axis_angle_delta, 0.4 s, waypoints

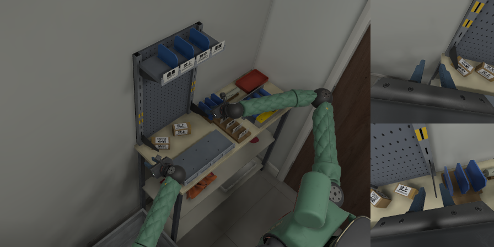R 833 -206 164, 78 0 -63, -1 -100 0, 36. L 772 283 173, 88 1 -48, 1 -100 0, 36. Base. Camera 9 919 1656, 43 -48 -76, -68 -73 8

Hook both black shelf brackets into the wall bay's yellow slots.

right position: 0.5 0.0 -0.6; rotation: 0.11 0.96 0.26 0.3
left position: 6.7 -10.9 -1.5; rotation: 0.00 1.00 -0.09 10.5
base: 0.0 0.0 0.0
